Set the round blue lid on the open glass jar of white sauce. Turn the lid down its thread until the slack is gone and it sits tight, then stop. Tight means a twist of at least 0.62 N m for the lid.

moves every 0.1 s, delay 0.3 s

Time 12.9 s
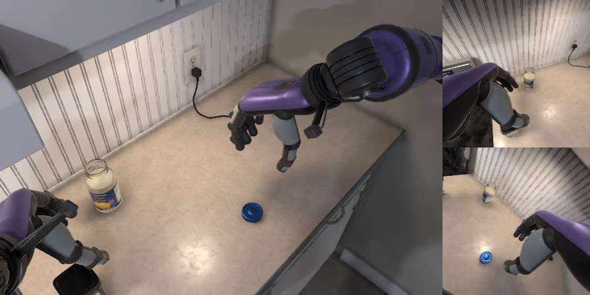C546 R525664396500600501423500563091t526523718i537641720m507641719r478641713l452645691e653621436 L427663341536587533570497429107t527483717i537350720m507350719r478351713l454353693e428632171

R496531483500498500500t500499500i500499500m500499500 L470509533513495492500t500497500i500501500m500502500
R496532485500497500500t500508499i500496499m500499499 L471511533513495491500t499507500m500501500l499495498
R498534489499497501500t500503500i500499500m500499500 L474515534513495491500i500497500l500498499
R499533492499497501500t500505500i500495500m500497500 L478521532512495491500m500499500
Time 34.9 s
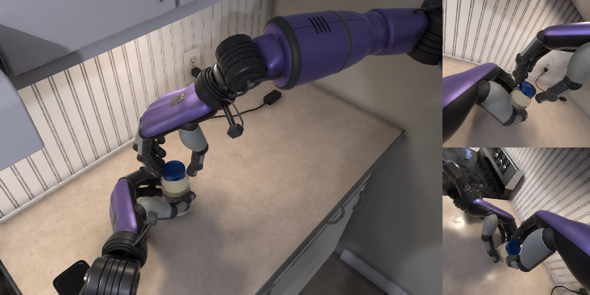C546 R470671391500600500400500510057t526540717i537624720m507622719r479624713l451629691e623594424 L469690392561544566574500433068t526469718i537376719m507374719r479379712l452376691e444681198

R501499499500522500500t501510499i500493499m500498499r500496500l500494500
R501499498501527500500t502522496i500488498m500495498
R501498497501528500500t503531493i499483496m500492497
R500498498501528499500m501492497
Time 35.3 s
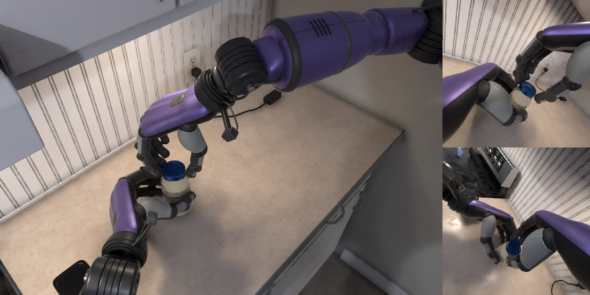C546 R470671391500600499402500522056t526539717i537623720m507620720r479618713l451623692e622593424 L469690392561544566574500433068t526469718i537376719m507374719r479379712l452376691e444681198

R500498499502528498500t503529492i499481495m501490497r500498500l501497500
R499498499502528498500e461492473
R499498498502528498500
R500498499502527498500t504529493
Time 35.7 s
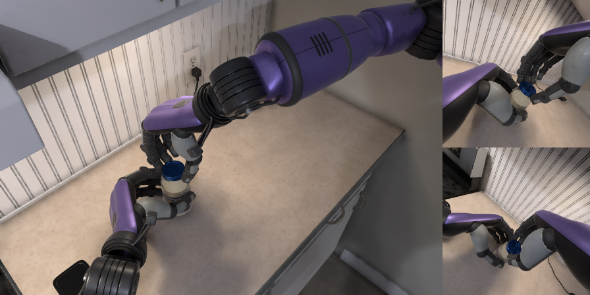C546 R470671391498600499420499561050t526544717i537622720m507619719r479616713l451620692e616587419 L469690392561544566574500432068t526468718i537376719m507374719r479379712l452376691e444681198

R500498499501527498500
R500498499501523498500
R500498499502518498500
R500498499502516498500
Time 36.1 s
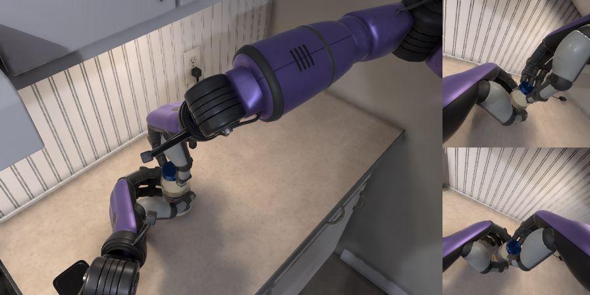C546 R470671391498600499452500588050t525544717i538621719m507619719r479614713l452617692e604583410 L469690392561544566574500432068t526468718i537376719m507374719r479379712l452376691e444681198

R500498499501516498500
R500498499501516499500
R500498499501516499500
R501498499501516499500t508530492i498482496m500490497
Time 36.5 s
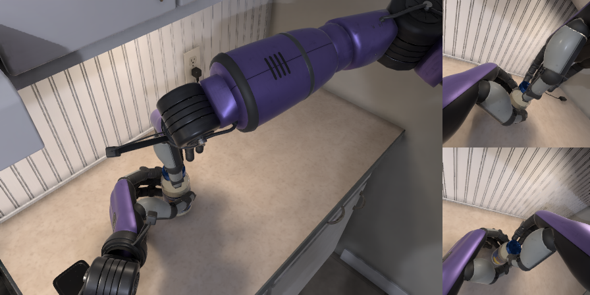C546 R470671391499600500480500598050t524544717i538621719m507619719r479614713l452617692e594582401 L469690392561544566574500432068t526468718i537376719m507374719r479379712l452376691e444681198

R501498499501516500500
R501498499501517500500e475521479
R501498499501517500500t511530493e475527480
R501498499500511499500
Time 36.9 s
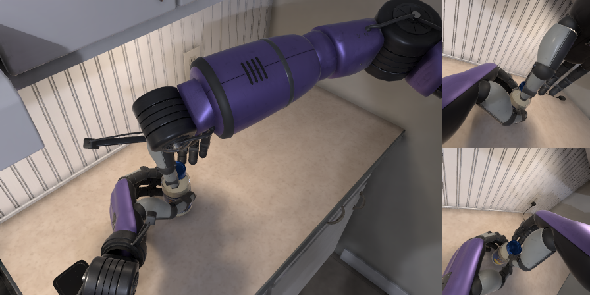C546 R470672391500600500503500600050t521544717i538620719m507619719r479614713l452617692e586584394 L469690392561544566573500432068t526468718i537376719m507373719r479378713l452376691e444680198

R501498499500505499500t514530493m500489497
hold
hold
R501498500500499500500t511524495i498486497m501491498
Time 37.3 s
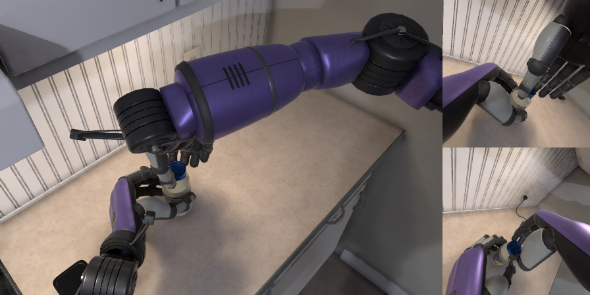C546 R469672391500600500520500598050t520544717i538620719m507620719r479614713l452617692e581589389 L469690391562544565572500431068t525468717i537376719m507373719r479378713l452376691e443680198

R501498500500497500500t504509498i499495499m500497499
R502498500500496500500t499500500i500501500m500501500r500501500l500501500
R502497500500495500500t498498500i500502500m500503500r500502500l500502500
R502494499500494500500t499498500i500503500m500504500r500504500l500504500
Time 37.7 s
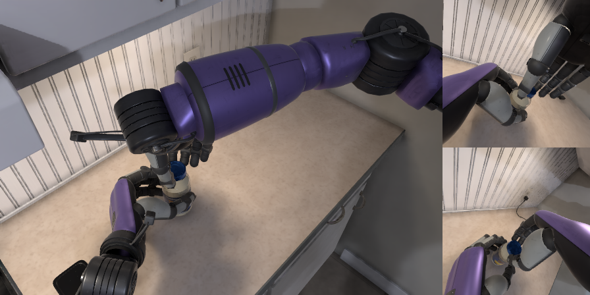C546 R469671391501600501517499599050t523543717i538620720m507620720r479614713l452617692e581589389 L469690391562544565572500431068t525468717i537376719m507373719r479378713l452376691e443680198

R502489499499492501500t499497500i500504500m500505500r500505500l500505500
R504483497499490501500t502490500i500510500m500510500r500516500l500518500
R509480496499488500500t504488500i499512500m500511500r500516500l500519500
R518482492499487500500t504491500i499509500r500514500
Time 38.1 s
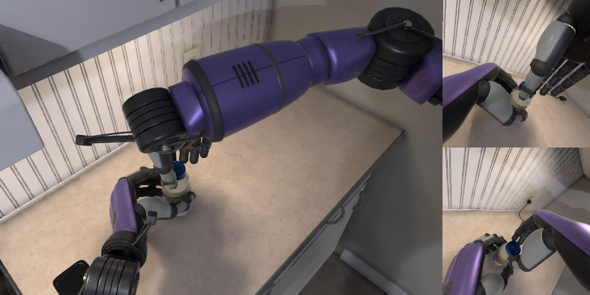C546 R470670391501600501507499600057t521540717i538623720m507623720r479617713l452620691e583587392 L469690391561544566574500432068t526468718i537376719m507373719r479379712l452376691e444681198

R528485491500488500500m500504499e524499523 L501498499
R536486489499488500500t501500500 L501493499
R541487488498488499500t501500500 L499487500
R543486488498488498500 L495478500
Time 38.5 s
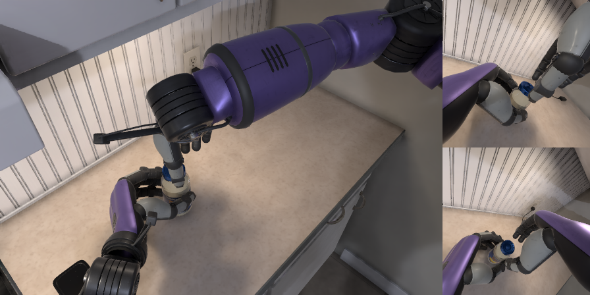C546 R475663389500600502489498599080t525529717i537635720m507635720r478635713l452639692e591582398 L469690391561544566574500433068t526468718i537376719m507374719r479379712l452376691e444681198

R543486488498488497500 L490472501
R538488489498488497500 L475475505
R531491491498488497500 L461484509
R523494494498490496500 L452492510e491476517
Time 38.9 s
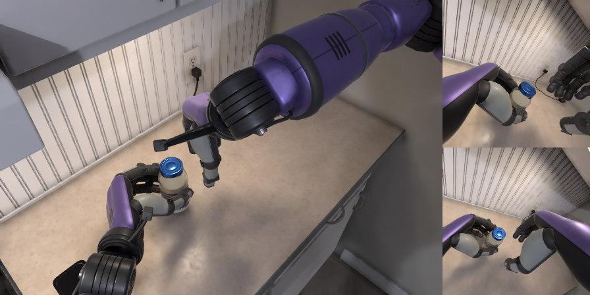C546 R491657385497600502470497595080t526529717i537635720m507635719r478636713l452640692e608578410 L467685392561543566574500433068t525468718i537376719m507373719r479378713l452376691e443680199

R516496495498493496500 L450495507e493481516
R510496496498496497500 L449496501e497489514
L449497496t502468494r500504499e499494513
L450499494e501497512
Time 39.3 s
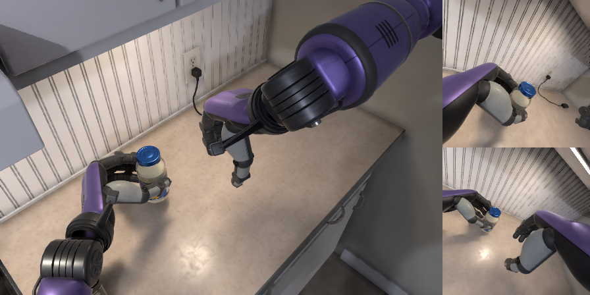C546 R503654382498600502454497589080t526529717i537635720m507635719r478636713l452640692e622575418 L451680396562544565572499431068t525468718i537376719m507373719r479378713l452376691e439670202

L452502492e503502513
L462511492e505507513
L475517494e507511514
L488519497e508512513
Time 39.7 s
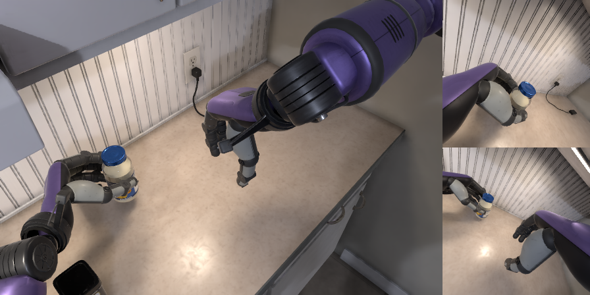C546 R505654381500600500452499588080t526529717i537635720m507635719r478636713l452640692e624575419 L429680396563544565572499431068t525468718i537376719m507373719r478378713l452376691e437666204

L495516499e507510513
L499511499
L501505499
L501501498
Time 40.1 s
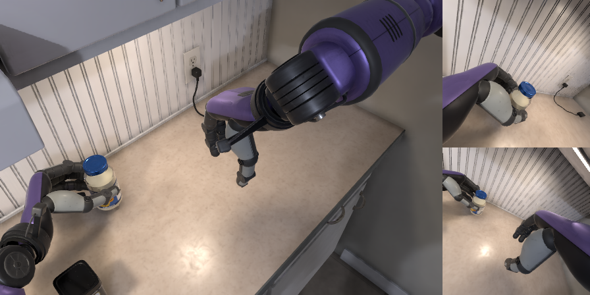C546 R505654381500600500452500588080t526529717i537635720m507635719r478636713l452640692e624575419 L419688394562544565573500431068t525468718i537376719m507373719r478378713l452376691e439669206

L501501498
hold
hold
L502497499500500500500
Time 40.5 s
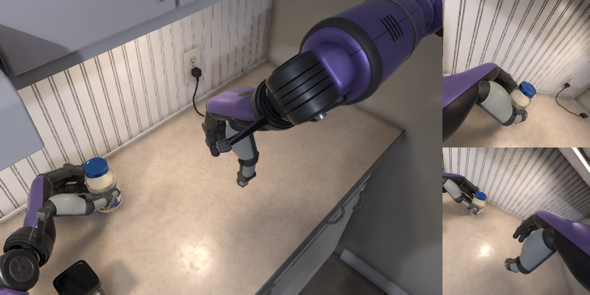C546 R505654381500600500452500588080t526529717i537635720m507635719r478636713l452640692e624575419 L419690394561544566574500432068t526468718i537376719m507373719r478379712l452376691e439670205

hold
hold
R501499498
L502497498
hold
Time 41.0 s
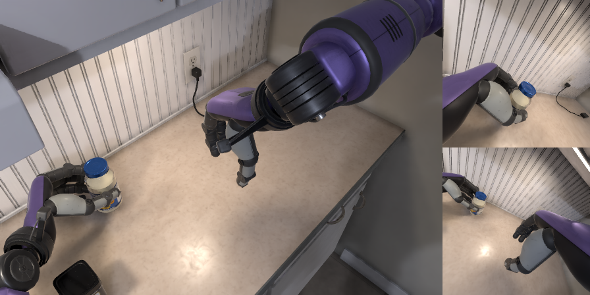C546 R505654381500600500452500588080t526529717i537635720m507635719r478636713l452640692e624575419 L419690394561544566574500432068t526468718i537376719m507373719r478379712l452376691e439670205

hold
hold
L502497498
hold
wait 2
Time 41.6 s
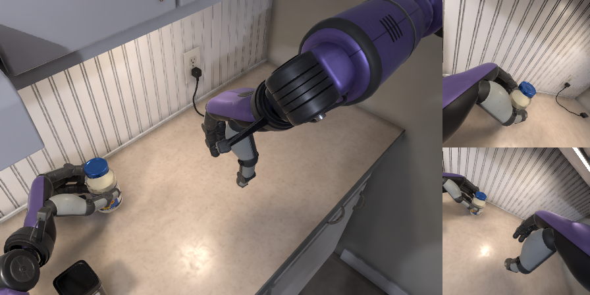C546 R505654381500600500452500588080t526529717i537635720m507635719r478636713l452640692e624575419 L419690394561544566574500432068t526468718i537376719m507373719r478379712l452376691e439670205

L502498499t501474495i499514497m501509497r500502500
Lt500490499i500505499m500504499r500501500
L501498499t500501500i500499500m500499500r500499500l500499500
Lt500502500i500498500m500498500r500498500l500498500
Lt500503500i500497500m500497500r500496500l500496500
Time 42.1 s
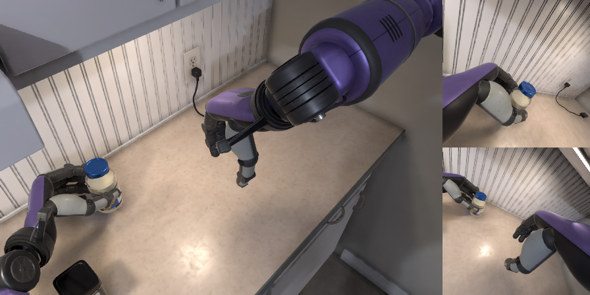C546 R505654381500600500452500588080t526529717i537635720m507635719r478636713l452640692e624575419 L419690394561544566574500432068t526469718i536375719m507373719r478378713l452376691e439670205

Lt500503500i500496500m500496500r500496500l500495500
Lt501509500i500487500m500489500r500484500l500482500
Lt501510500i500485500m500487500r500482500l501484500
Lt500506500r500485500l501488500
Lt500501500l500493500
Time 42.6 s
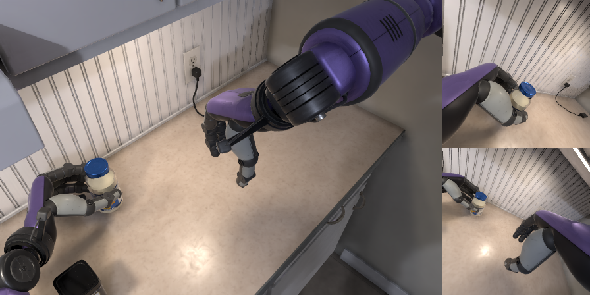C546 R505654381500600500452500588080t526529717i537635720m507635719r478636713l452640692e624575419 L419690394561544566574500432075t526472718i537372719m507370719r478375713l452373691e439670205

hold
hold
Lt500502500i500498500m500497500r500497500l500497500
L497499496t500503500i500496500m500496500r500495500l500496500
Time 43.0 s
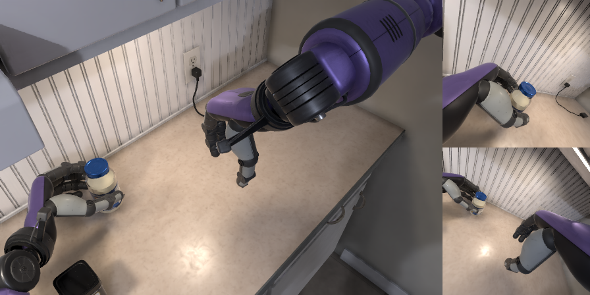C546 R505654381500600500452500588080t526529717i537635720m507635719r478636713l452640692e624575419 L419690394561544566574500432097t526480718i537357719m507357719r478357713l452354691e439670205

L493498492t500503500r500496500
L487494486
L483490481
L480484476
L479481473
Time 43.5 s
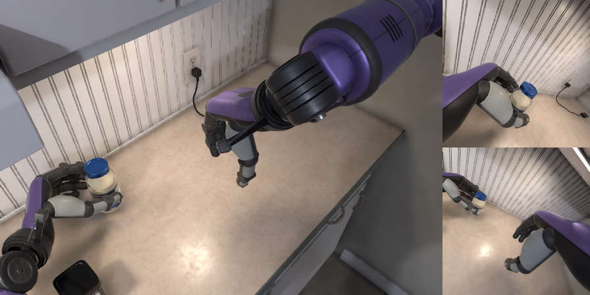C546 R505654381500600500452500588080t526529717i537635720m507635719r478636713l452640692e624575419 L418690393561544566574500432102t526482718i537354719m507354719r478352713l452349691e439670204

L478478471e496491496
L480476471
L482476474
L485480478
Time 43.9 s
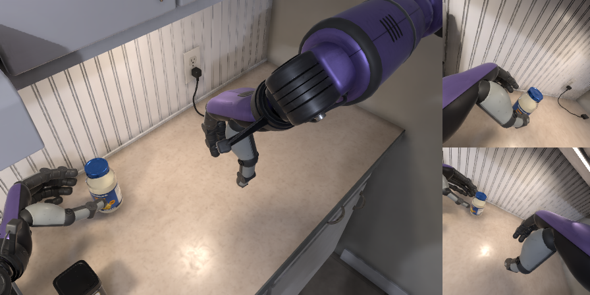C546 R505654381500600500452500588080t526529717i537635720m507635719r478636713l452640692e624575419 L409685383560544567574500433103t526483718i537353719m507353719r478352713l452348691e438669197

L490485484
L492488488
L497492493
hold
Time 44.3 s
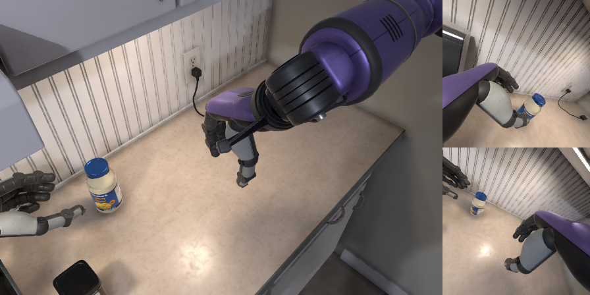C546 R505654381500600500452500588080t526528717i537635720m507635719r478636713l452640692e624575419 L402676373560544567574500433103t526483718i537353719m507353719r478352713l452348691e435664190

hold
hold
hold
hold
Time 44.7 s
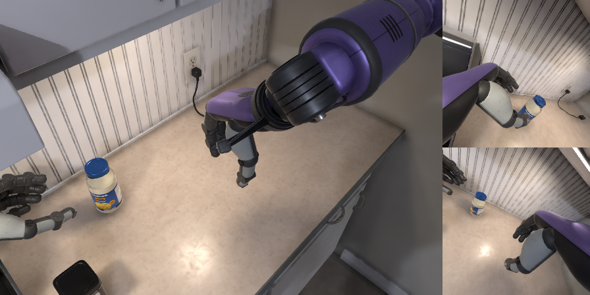C546 R505654381500600500452500588080t526528717i537635720m507635719r478636713l452640692e624575419 L399673369561544566574500433103t526483718i537353719m507353719r478352713l452348691e435663188

hold
hold
hold
hold
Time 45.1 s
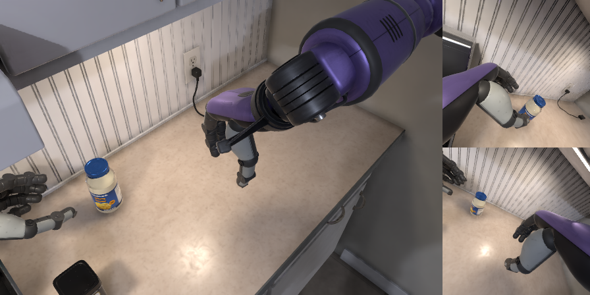C546 R505654381500600500452500588080t526529717i537635720m507635719r478636713l452640692e624575419 L399673370561544566574500432103t526483718i537353719m507353719r478352713l452348691e435663188

hold
hold
hold
hold
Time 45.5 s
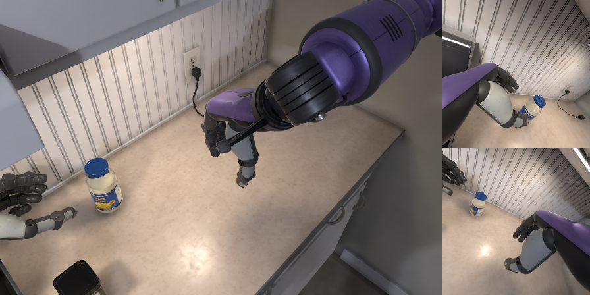C546 R505654381500600500452500588080t526529717i537635720m507635719r478636713l452640692e624575419 L399673370561544566574500432103t526483718i537353719m507353719r478352713l452348691e435663188

hold
hold
hold
hold
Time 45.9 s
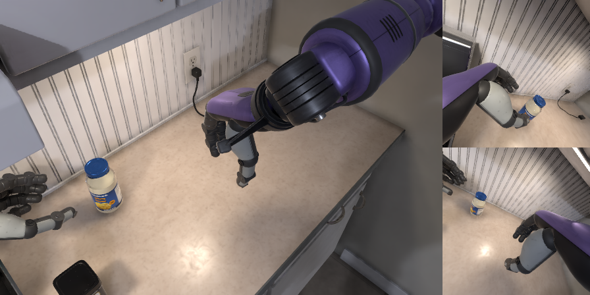C546 R505654381500600500452500588080t526529717i537635720m507635719r478636713l452640692e624575419 L399673370561544566574500432103t526483718i537353719m507353719r478352713l452348691e435663188

done
